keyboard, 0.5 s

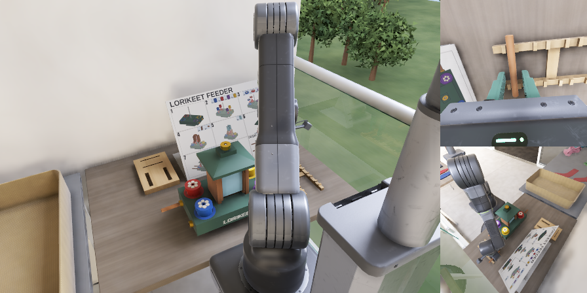R 197 716 905, 0 100 0, 39 0 -92, 30. Base. Camera 738, -3 57 82, 100 6 0

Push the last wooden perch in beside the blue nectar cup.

> a4 r16 w1 x30
